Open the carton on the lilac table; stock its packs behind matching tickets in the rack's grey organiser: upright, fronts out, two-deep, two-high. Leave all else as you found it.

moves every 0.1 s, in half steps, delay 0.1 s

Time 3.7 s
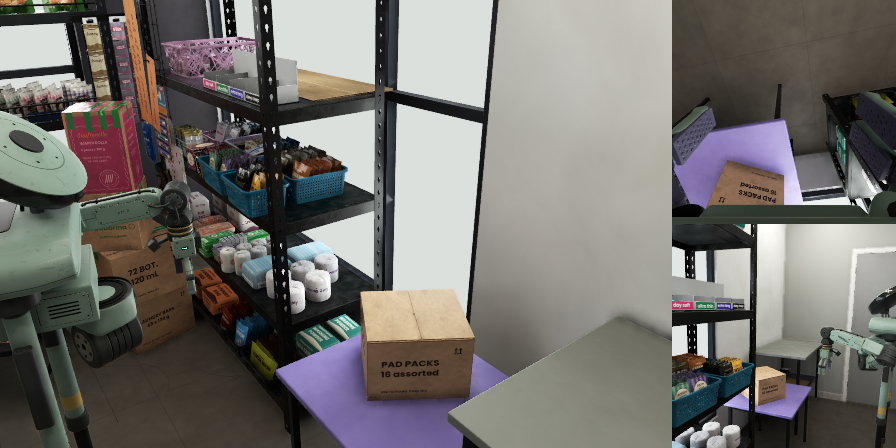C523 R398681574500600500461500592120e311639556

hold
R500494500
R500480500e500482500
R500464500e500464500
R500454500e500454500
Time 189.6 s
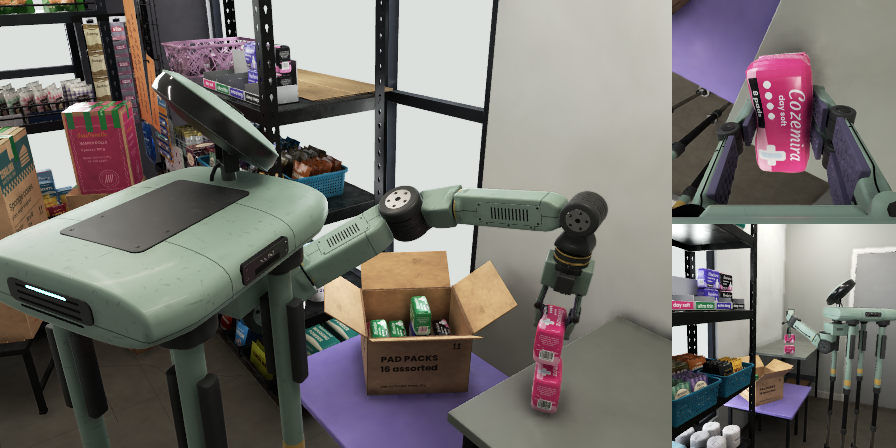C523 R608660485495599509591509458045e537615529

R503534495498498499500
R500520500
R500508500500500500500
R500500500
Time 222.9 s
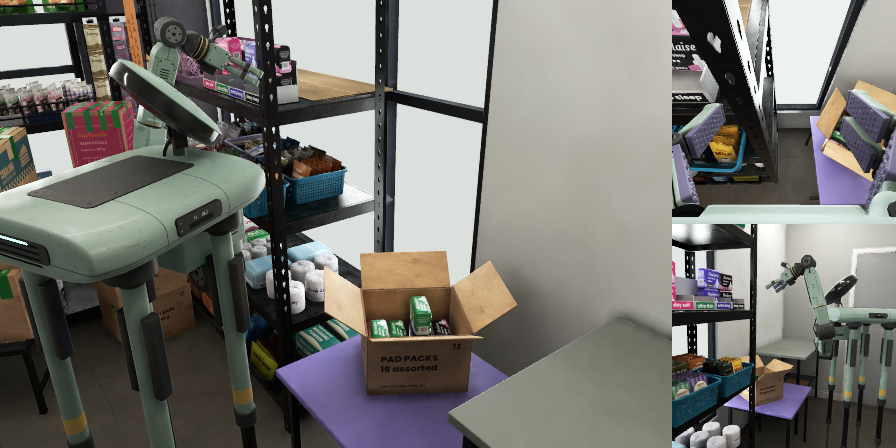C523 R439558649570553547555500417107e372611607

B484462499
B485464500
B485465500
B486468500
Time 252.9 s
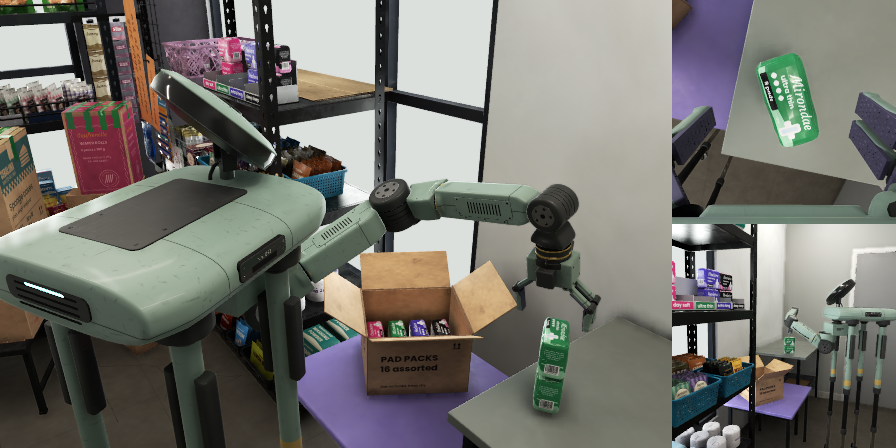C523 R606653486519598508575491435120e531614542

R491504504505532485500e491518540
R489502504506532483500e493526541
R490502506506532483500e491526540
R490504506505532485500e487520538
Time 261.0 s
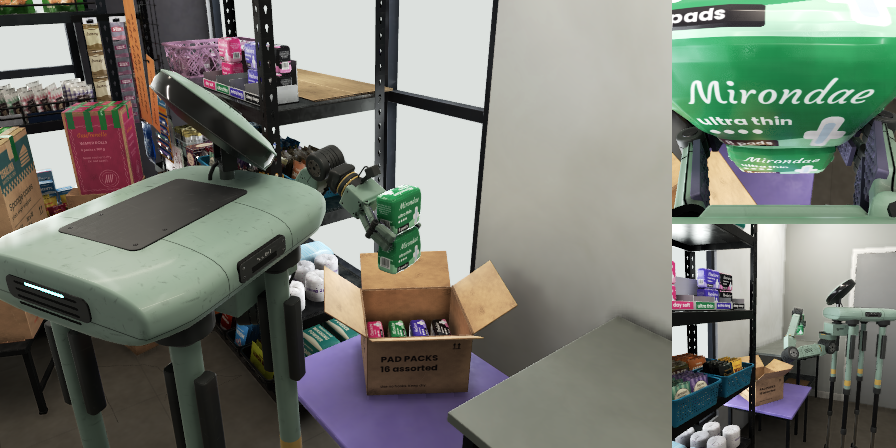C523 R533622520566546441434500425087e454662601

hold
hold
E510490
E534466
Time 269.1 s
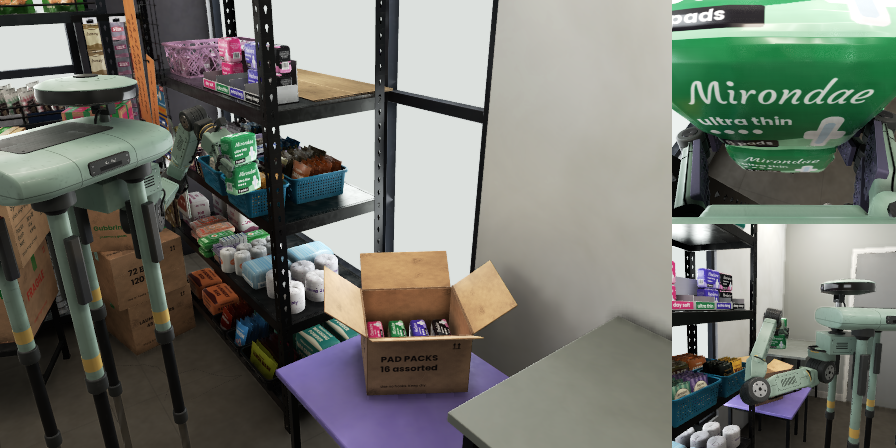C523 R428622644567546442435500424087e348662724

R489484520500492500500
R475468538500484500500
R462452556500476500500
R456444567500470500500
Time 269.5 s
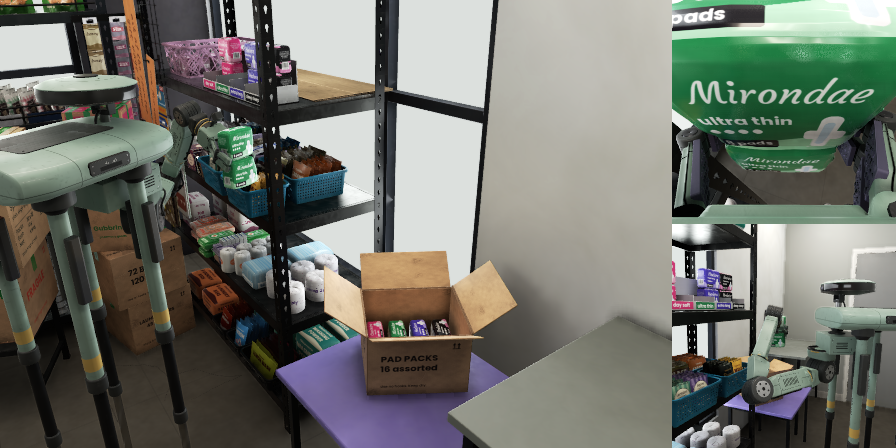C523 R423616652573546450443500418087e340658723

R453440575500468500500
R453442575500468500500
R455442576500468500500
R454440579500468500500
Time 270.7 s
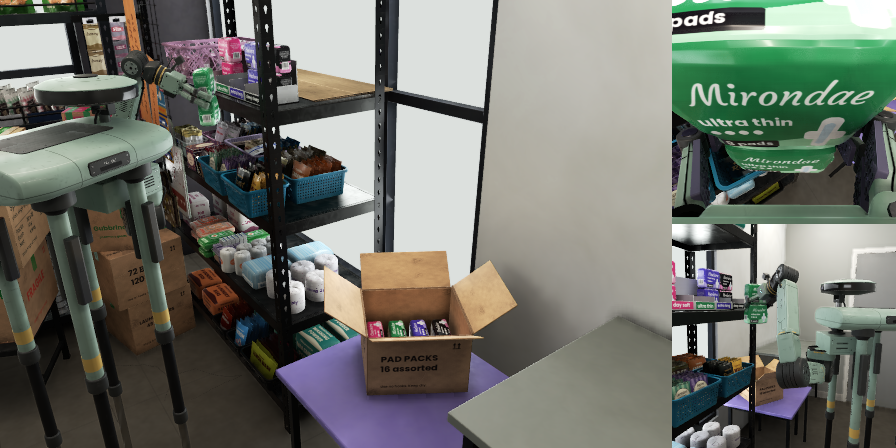C523 R395580700589546507508499400087e308636710

R457446585503468501500e481458473
R459446586500466500500e488456475
R461448585500466500500
R461450585502468499500
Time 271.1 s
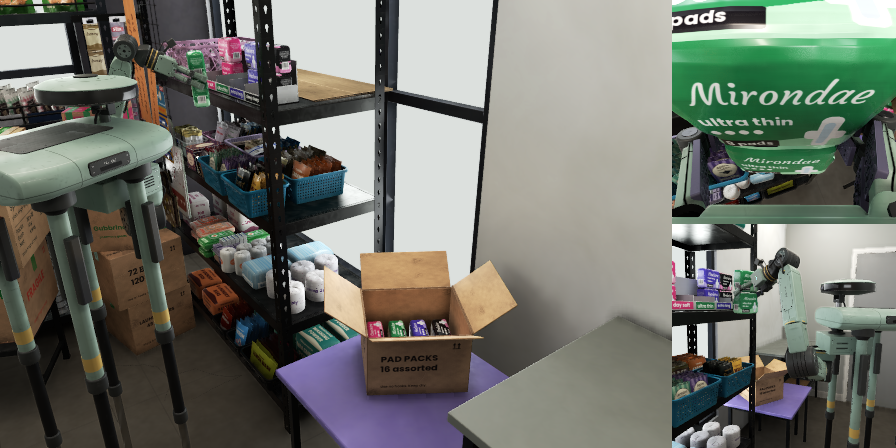C523 R385567720584546530534499406087e303624703

R460452583502468499500
R463454580500470500500
R472462565500476500497
R481472549502482499500
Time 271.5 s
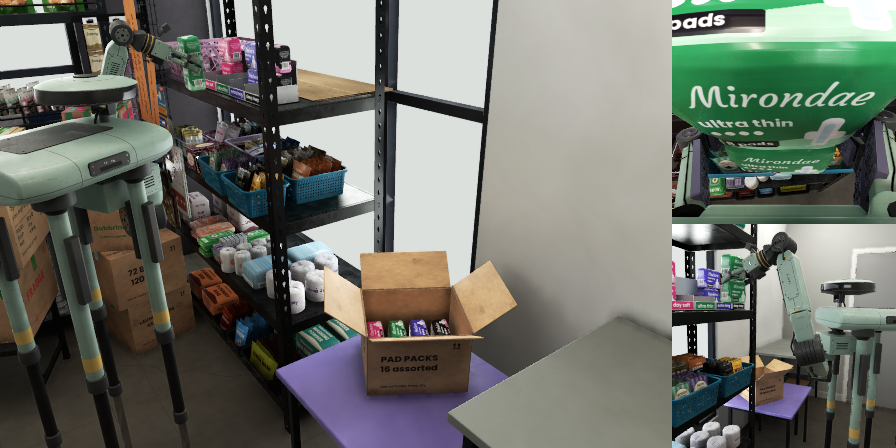C523 R377558735576547544551499414087e302616699

R491486525502490499496
R497494508502496499490
R500500500502498499505
R500500500
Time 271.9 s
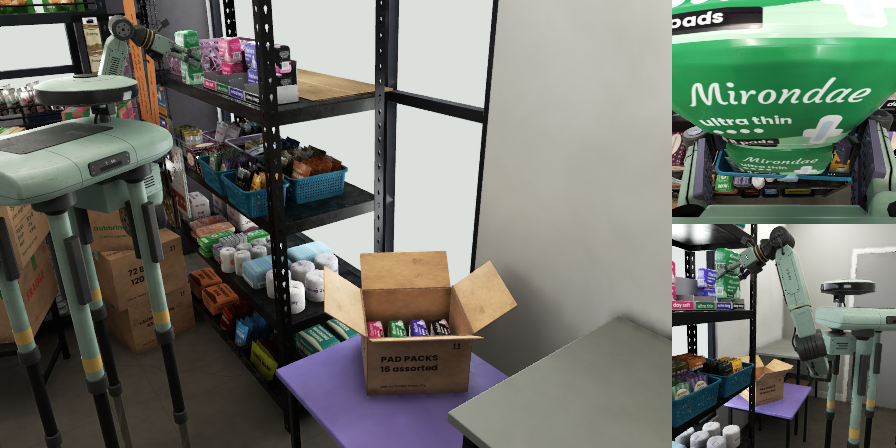C523 R376555740574546549556500417079e303612697

R500500500500500500505
hold
hold
hold
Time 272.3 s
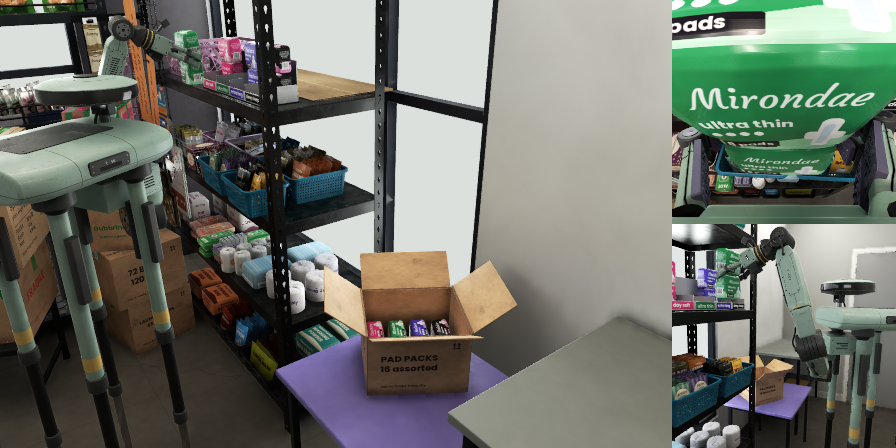C523 R376556740574546549556500417086e303613697

hold
hold
hold
hold
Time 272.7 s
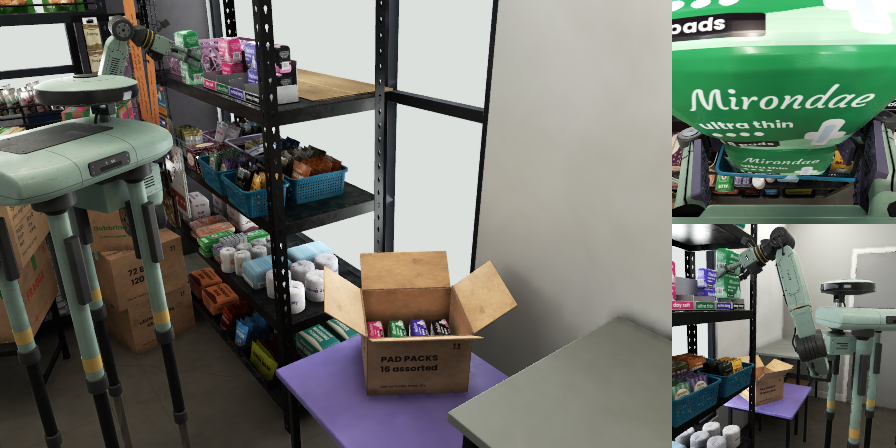C523 R376556740574546549556500417086e303613697

hold
R503500503
R525500518
R550500534
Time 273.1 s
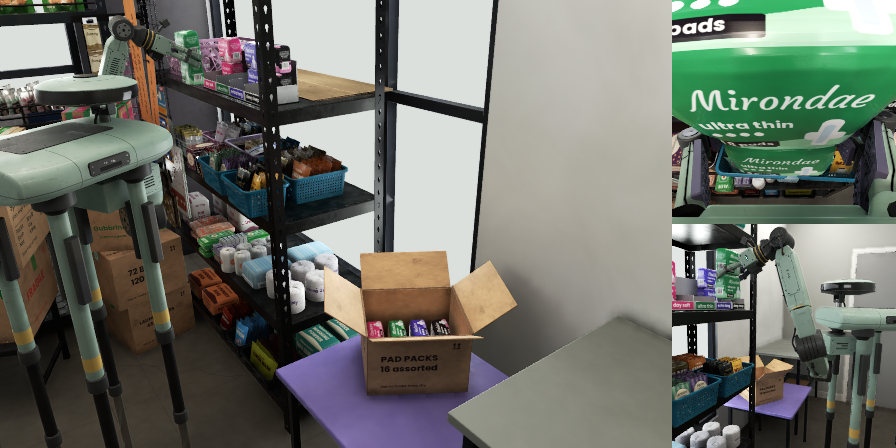C523 R377556741574546549556500417086e304612697

R574500550e549486525
R585500556e559484528
R592498562e566482525
R589500561e567482520
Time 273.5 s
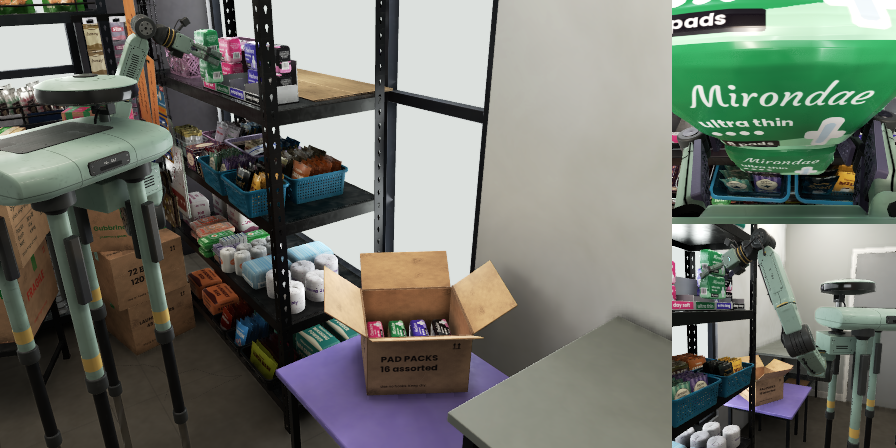C523 R392556751574547549556499417086e313610702

R585502556e563482517
R577506551501498502500e560486515
R562514542499498503500
R548524532497500503500
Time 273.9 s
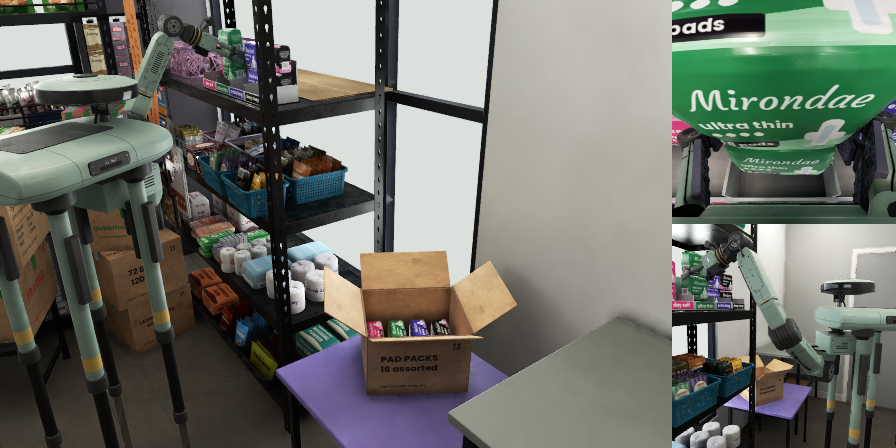C523 R410557763573548549556500417086e327606705

R534532525498500505500
R527534519498500505500
R517530510
R509526505
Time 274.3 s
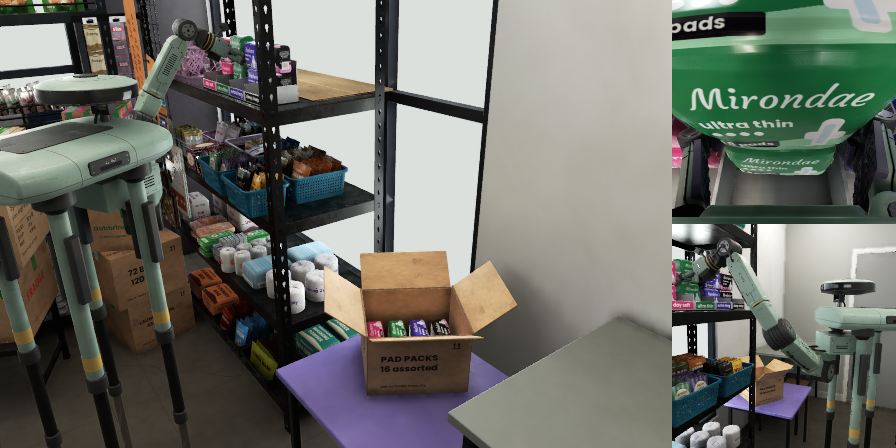C523 R417564768571551548556500417086e333607708

R501514502
hold
hold
hold
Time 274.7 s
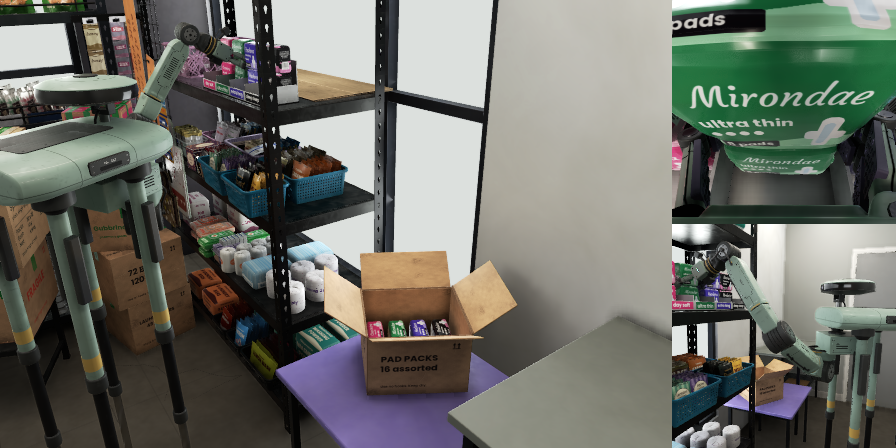C523 R418566768571551548556500417086e332609709

hold
hold
hold
hold
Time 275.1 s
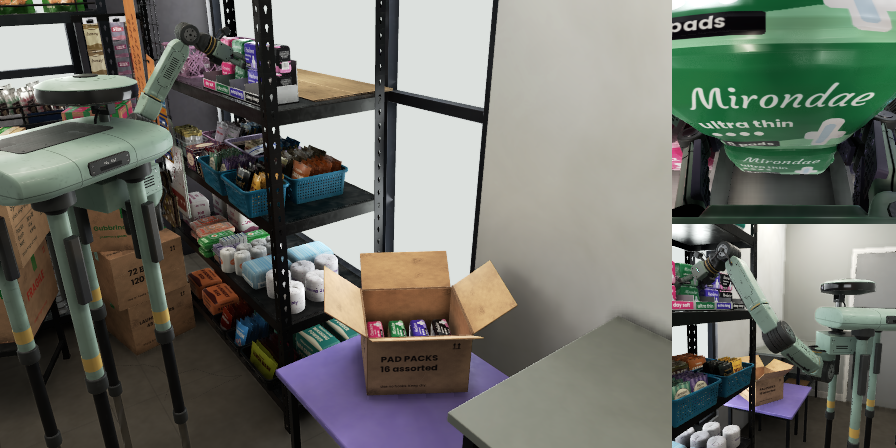C523 R418566768571551548556500417086e332609709

R500502500500500500520
hold
hold
hold
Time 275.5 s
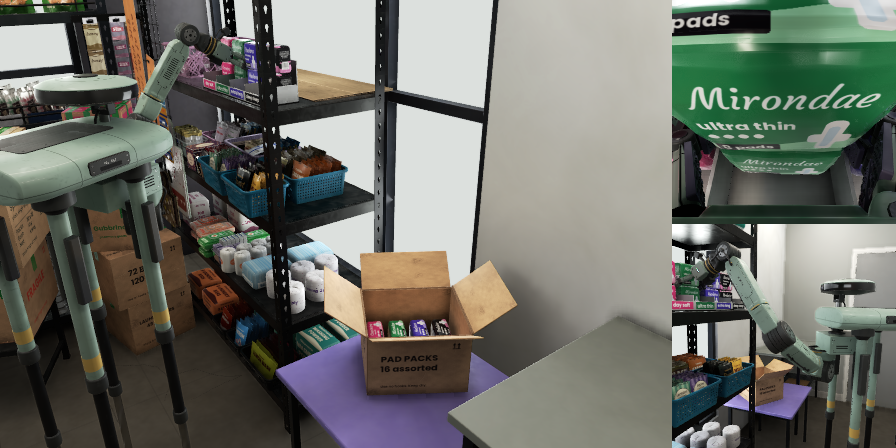C523 R418566768571551548556500417099e332609709

hold
hold
hold
hold
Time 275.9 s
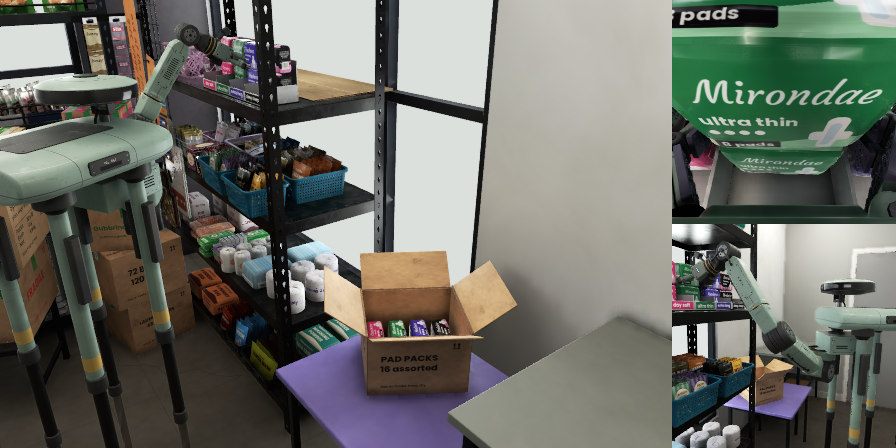C523 R418566768571551548556500417106e332609709

hold
hold
R497498499
R483498490
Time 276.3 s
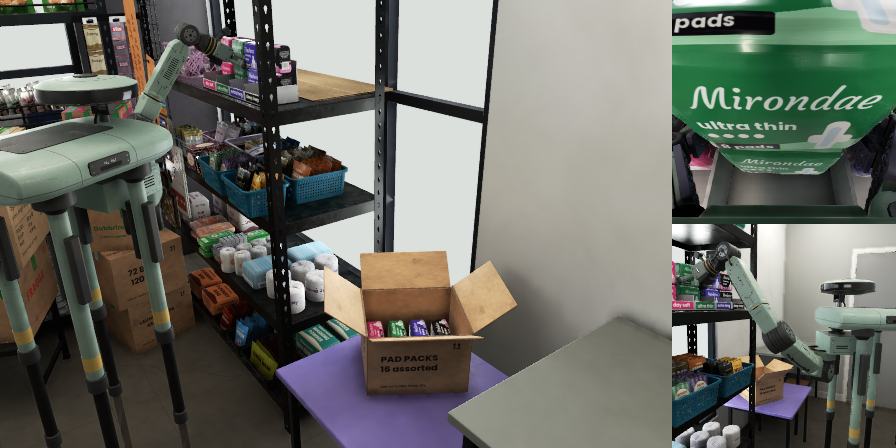C523 R418566768571551548556500417106e332609709

R465496478
R456496471
R456496471
R456496471
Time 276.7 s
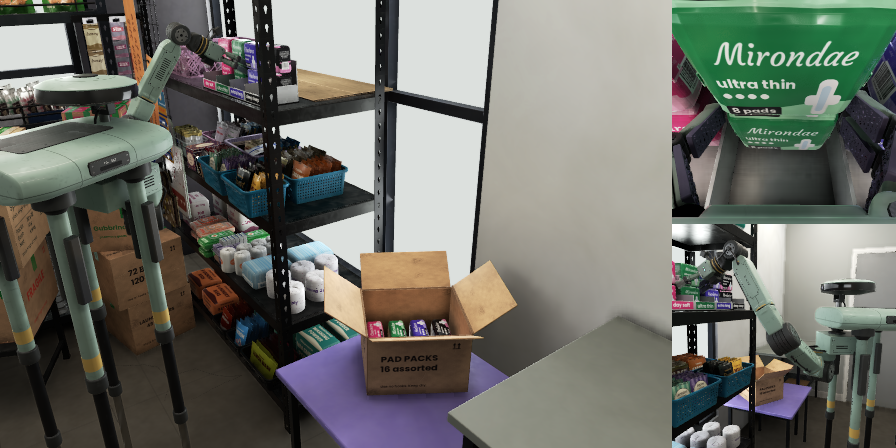C523 R410566763571551548556500417106e326610708

R447494465
R434490455
R426486450e456506481
R422484445e457504479
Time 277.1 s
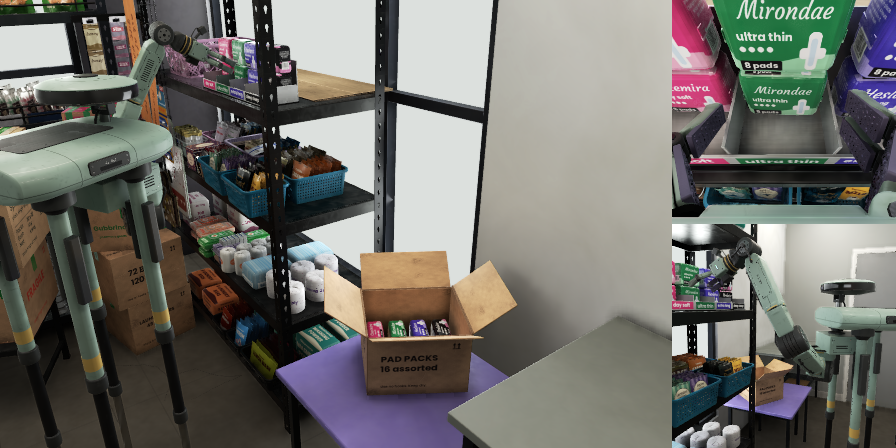C523 R398564755571551548556500417106e317611705

R420484446e453502476
R417484443e452502472
R417486443e456502471
R422486445e459500469
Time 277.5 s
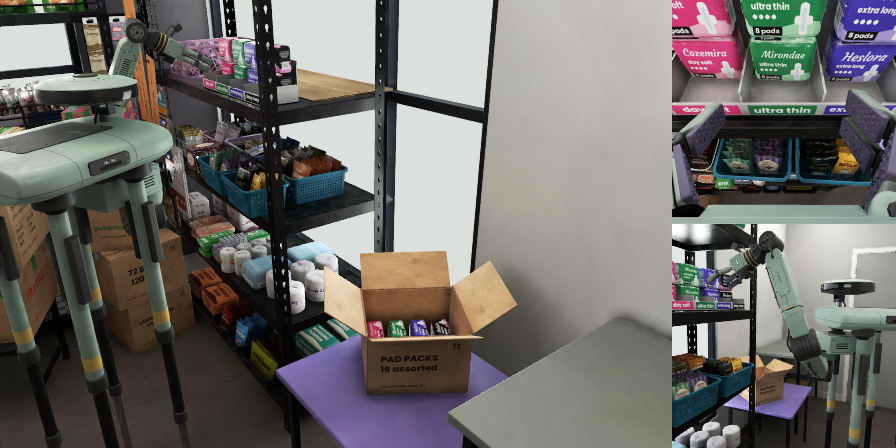C523 R380560743571551548556500417106e307613700

R428486450e467498472
R440488458e474498478
R456494472
R480498487
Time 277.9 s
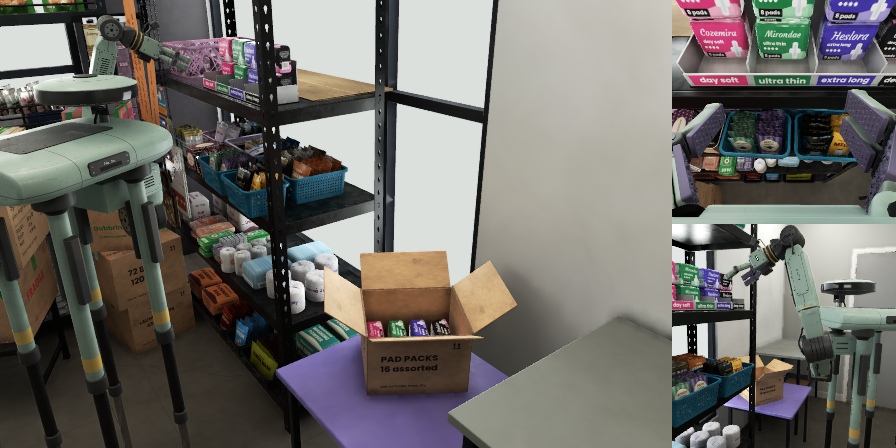C523 R365558733571551548556500417106e298613693

R494500496
hold
hold
E492508
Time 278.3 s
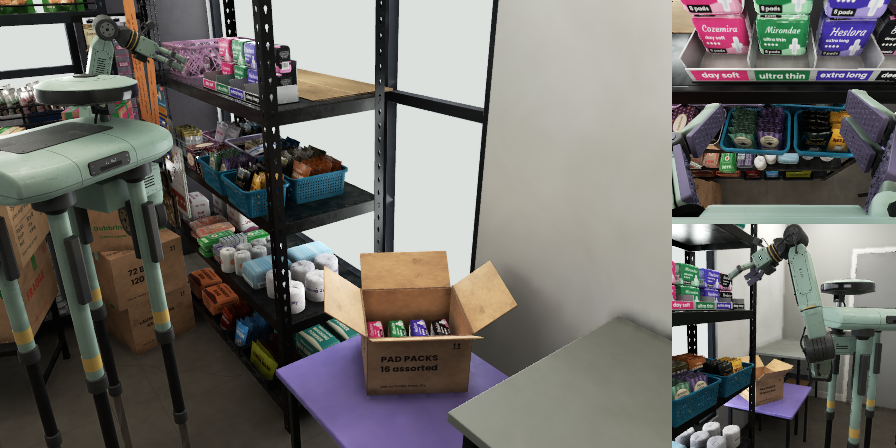C523 R364558732571551548556500417106e298613693

E469532
E437565
E405597
E387615
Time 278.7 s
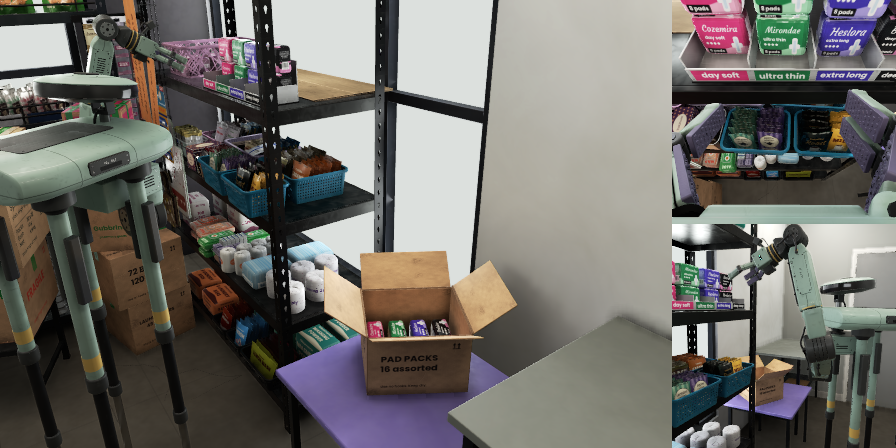C523 R365558732571551548556500417106e298613693

E384618
E400602
E432569
hold
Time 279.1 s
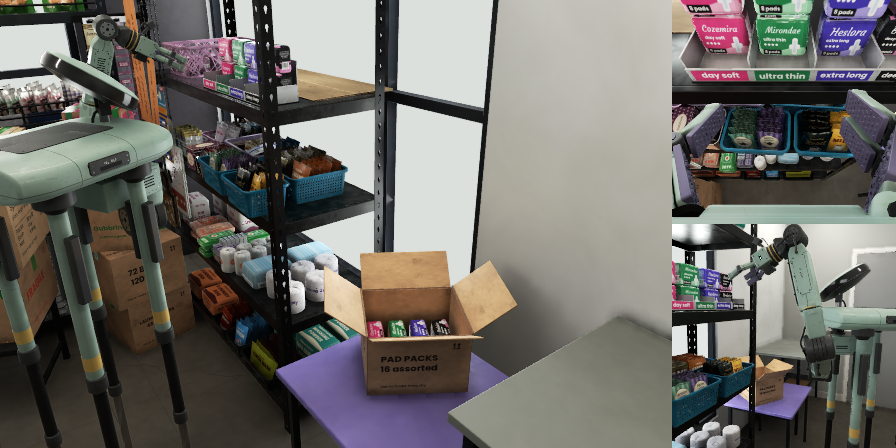C523 R365558732571551548556500417106e298613693

hold
hold
hold
hold
hold
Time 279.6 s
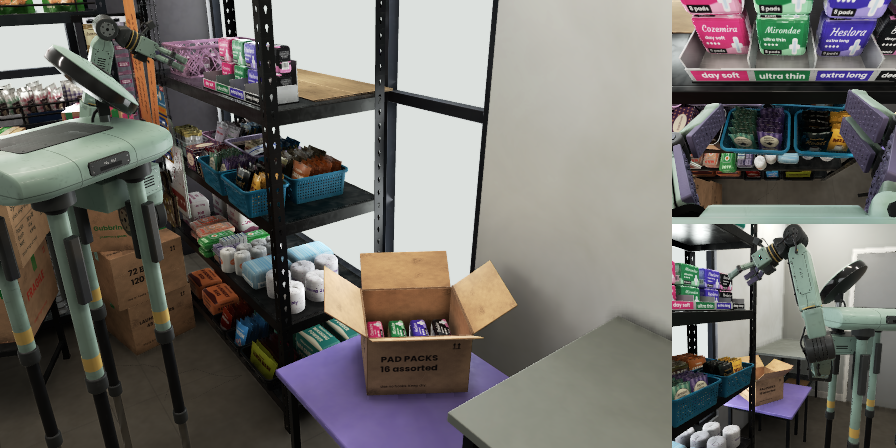C523 R365558732571551548556500417106e298613693

hold
B500499500
B499497500
B497494500
R501498498 B496490500
B495487500
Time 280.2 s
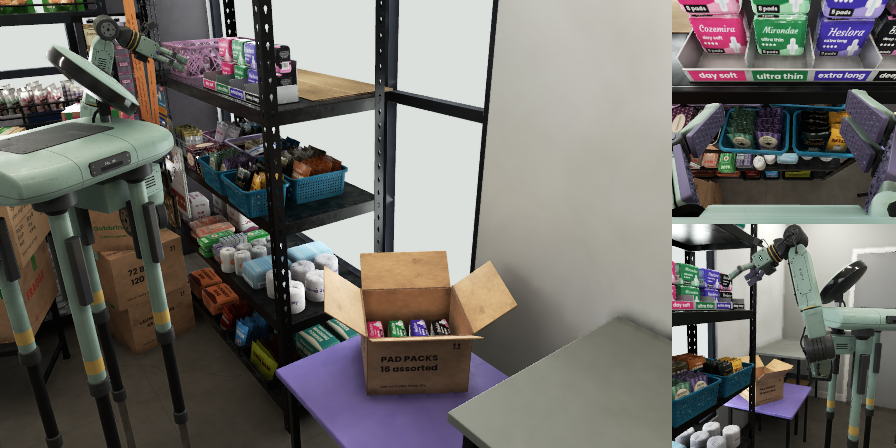C523 R366558731571551548556500417106e298613692

B494485500
B493482500
B492479500
B490477499
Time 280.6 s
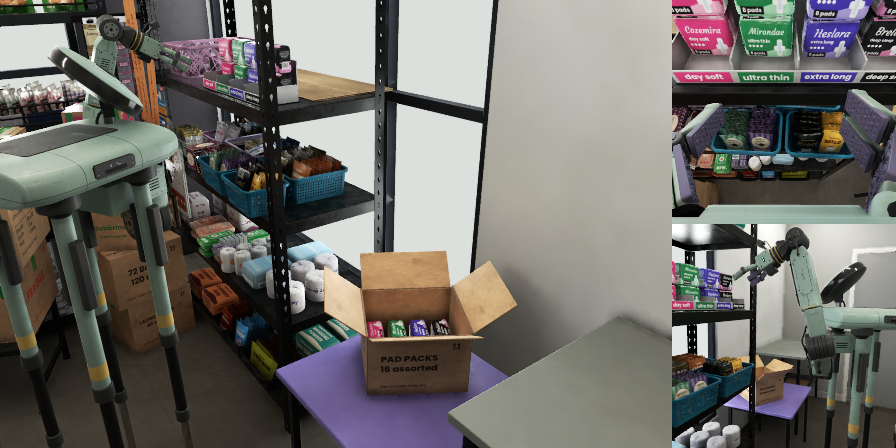C523 R370557725571551548556500417106e303613687

B489474499
B489472500
B488469500
B487467500
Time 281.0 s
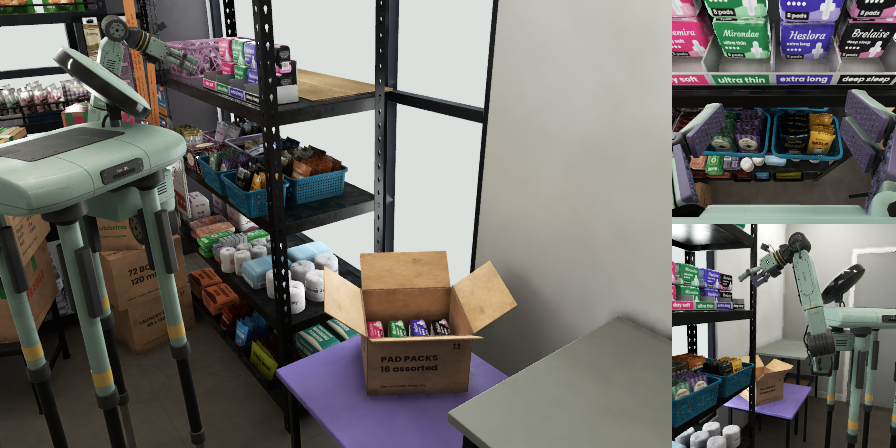C523 R379558716571551548556500417106e311613678

B486466499
B485464499
B484461500
B484460500
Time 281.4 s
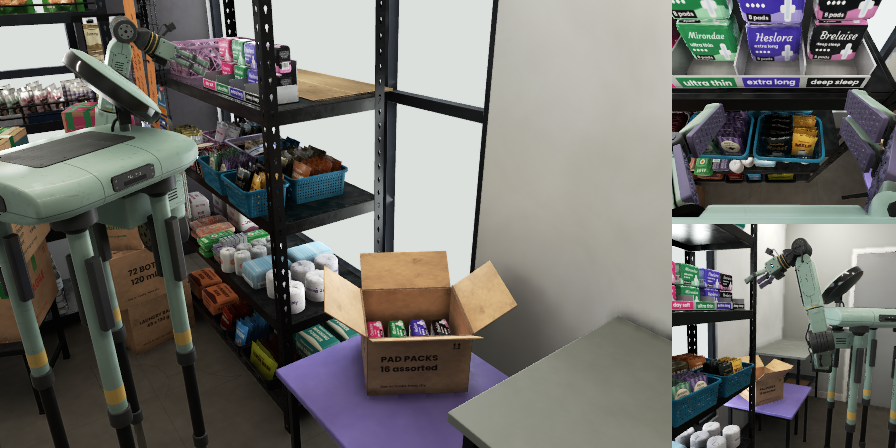C523 R390558703572551548556500417106e322613666

B483458500
B483458499
B482456499
B482456499
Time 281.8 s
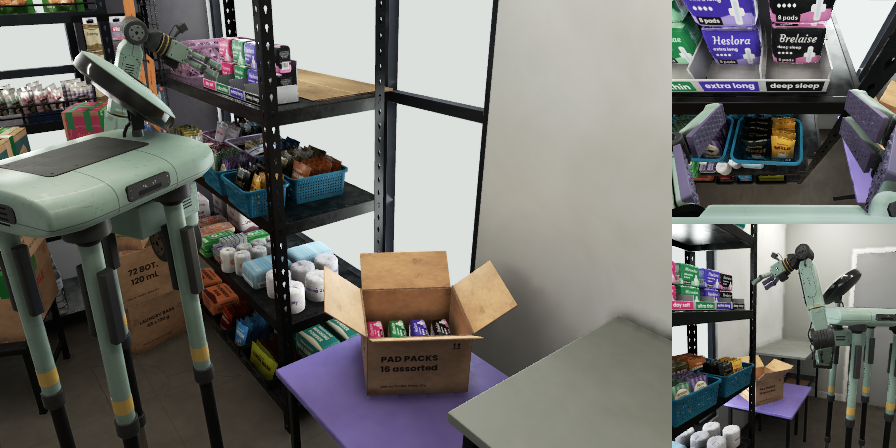C523 R403558689572551548556500417106e334613651

B482455500
B482453500
B482453500
B481453499
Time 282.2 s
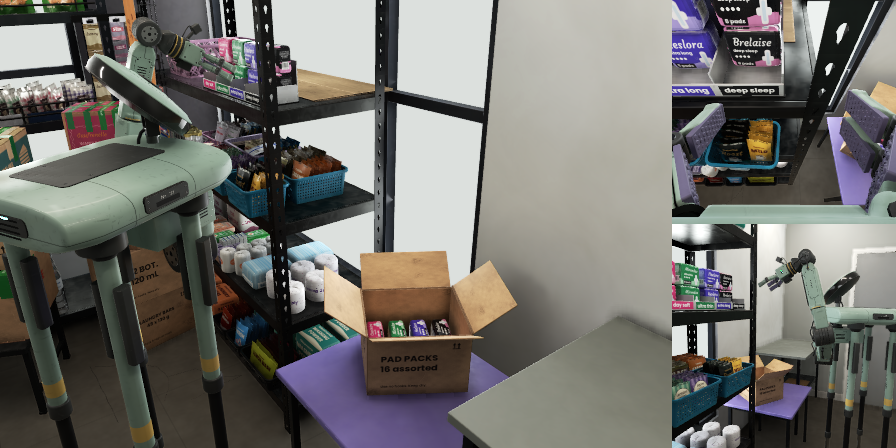C523 R417557673572551548555500417106e348613636

B481455499
B481454499
B482455500
B482455500
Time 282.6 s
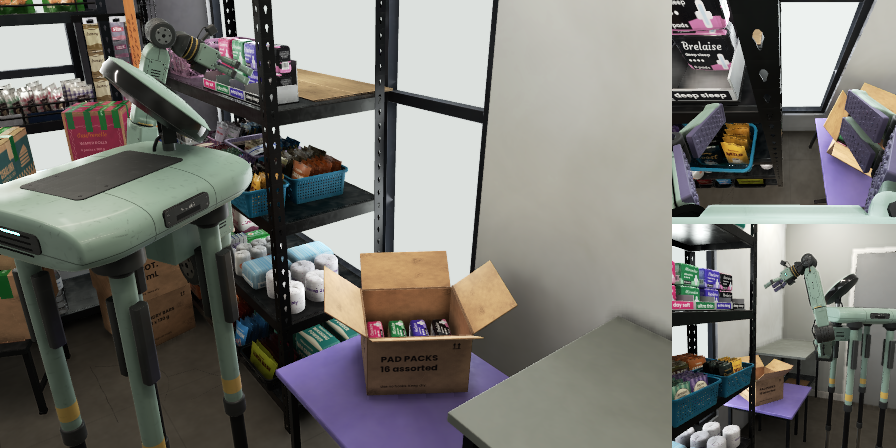C523 R431557656572551547555500417106e362613620

B483457500
B483457499
B483458499
B484460499
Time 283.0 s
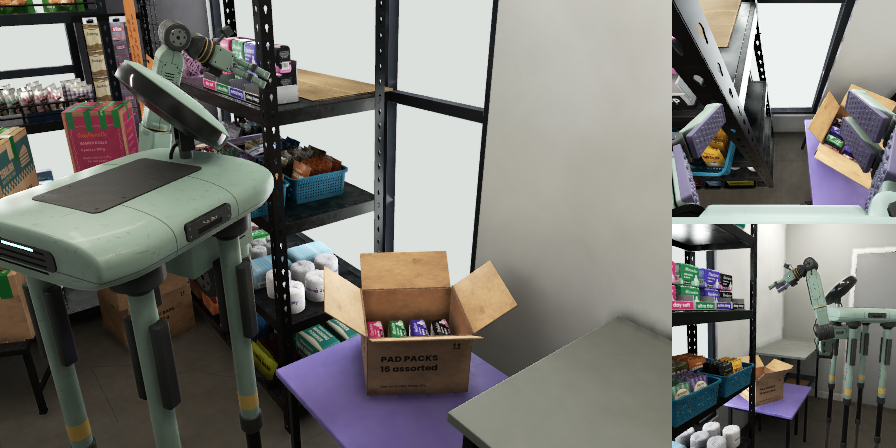C523 R445558641572551547555500417106e376613604

B485462500
B485464500
B486465500
B487466499
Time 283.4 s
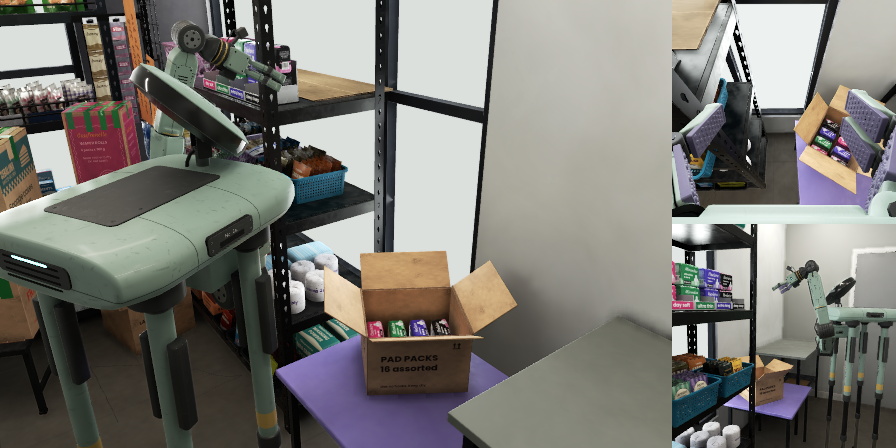C523 R456558628572551547555500417106e388613591

B488469499
B488471500
B489474500
B491477500
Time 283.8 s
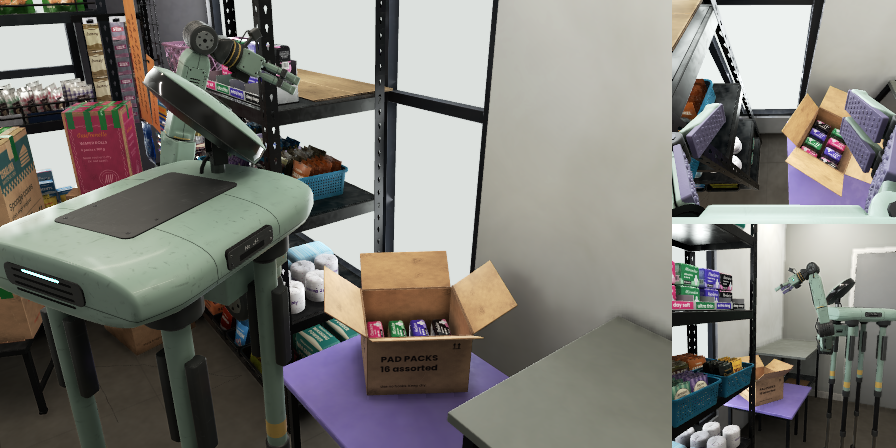C523 R467557616572551547555500416106e399613577

B492479500
B493482500
B494485500
B495488500
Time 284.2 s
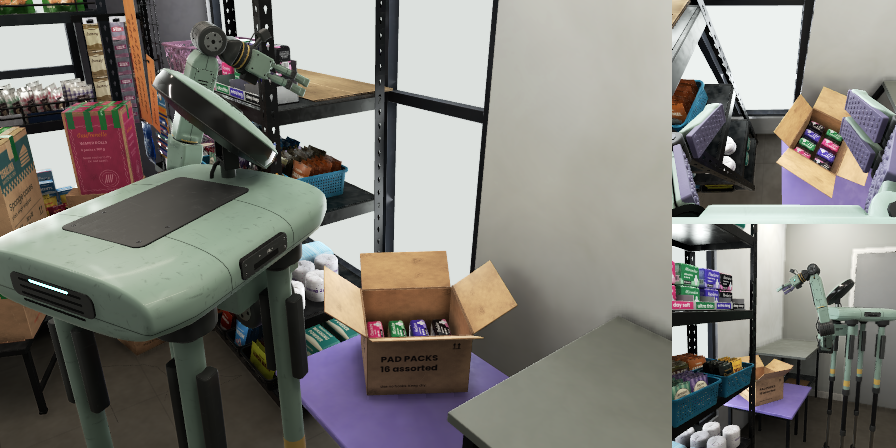C523 R472557610572551547555500416106e404613572

B496491500
B497494499
hold
hold
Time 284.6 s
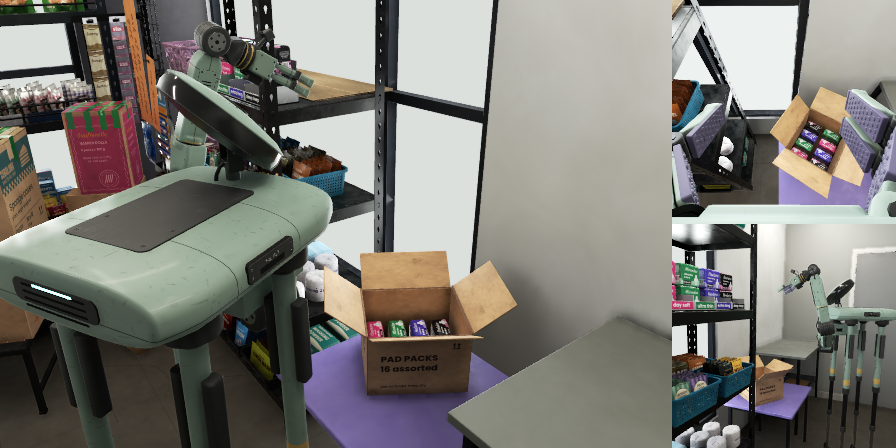C523 R474557607572551547555500416106e407613569

hold
hold
hold
R511520496503510504460
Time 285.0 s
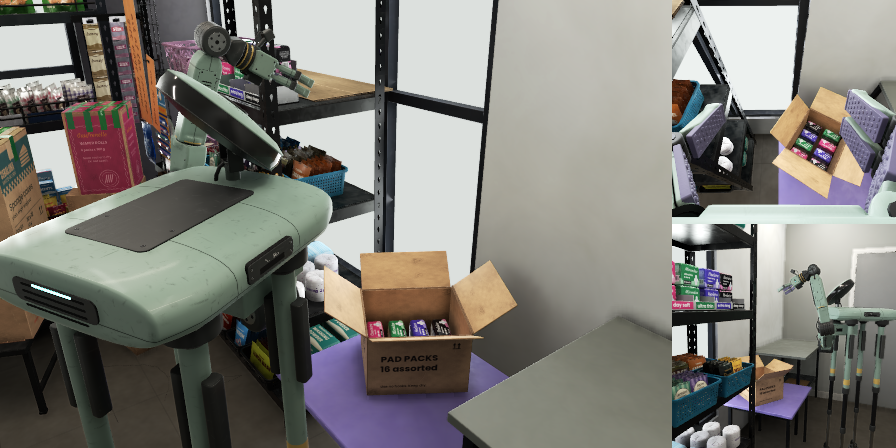C523 R474557607572551547555500416106e407613569

R523542494504520509460e491526509
R533560492505528512460e487534512
R535568489506532514460
R538572488506534514460e503544526
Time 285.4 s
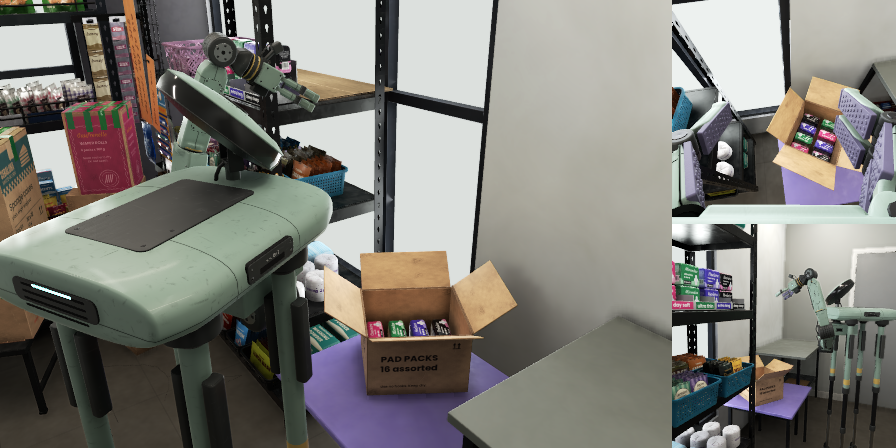C523 R481569605575555536538508408088e406620572

R539574490506534514500e496538516
R539572489506534514500e501536516
R538570488508534515500e502530514
R539574489508536515500e501528512
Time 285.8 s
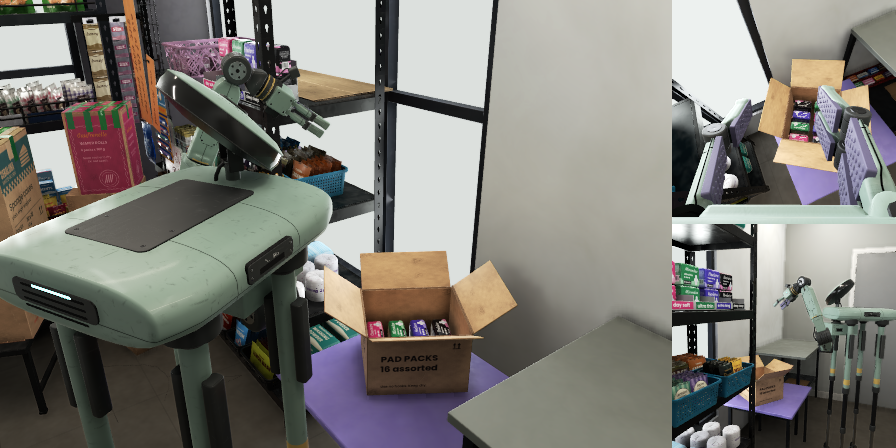C523 R489585603576562520513516402057e406628576

R539574489506536514500e507530517
R537572489506534514500e521536529
R537572489508534515500e527536531
R538572488508534515500e512520515
